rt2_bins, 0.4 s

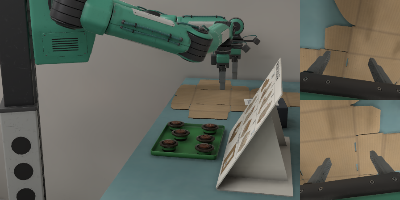R 653 94 967, 0 0 -100, -28 -96 0, 91. L 769 269 953, -1 -7 -100, -35 -93 7, 89. Base. Camera 38 -1740 1475, 17 94 -29, 98 -18 -2

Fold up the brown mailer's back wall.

0 129 158 88 127 128 117 44 128 127 106 128 127 128 70 128 128 128
